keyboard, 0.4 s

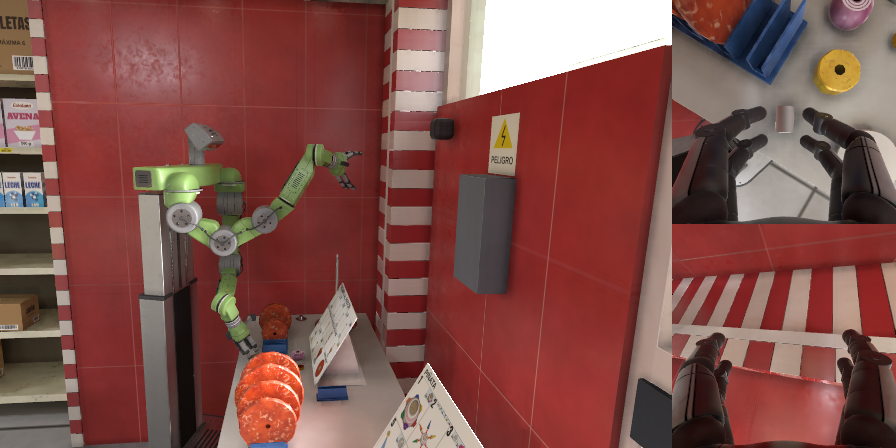R 73 92 1833, 60 26 76, 16 -97 20, 126, tips 18 -74 147, 18 74 147, -18 74 147, -18 -74 147. L -339 823 1646, 33 91 25, 59 0 -81, 39, tips 19 28 147, 18 -28 147, -18 -27 147, -18 28 147. Base. Camera 864, 0 17 98, 100 -1 0

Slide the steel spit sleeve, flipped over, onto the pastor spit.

L> d1 r3 w1 i9 l12
